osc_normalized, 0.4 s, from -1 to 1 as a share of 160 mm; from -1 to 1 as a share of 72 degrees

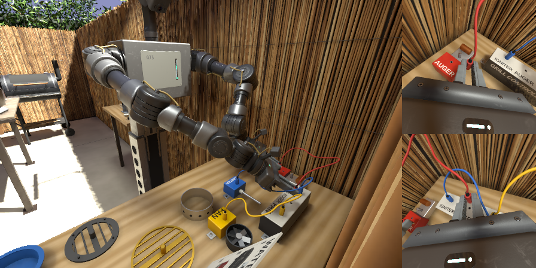R 788 36 956, 73 46 -51, 53 -85 0, 14. L 668 195 921, 78 39 -49, 45 -89 0, 13. Base. Camera 922 -494 1346, -67 63 -39, 69 73 0

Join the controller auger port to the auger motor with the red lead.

[-0.013, 0.016, -0.034, 0.000, 0.000, 0.000, 0.99, 0.003, 0.106, -0.017, 0.000, 0.000, 0.000, 0.99, 0.000, 0.000, 0.000]
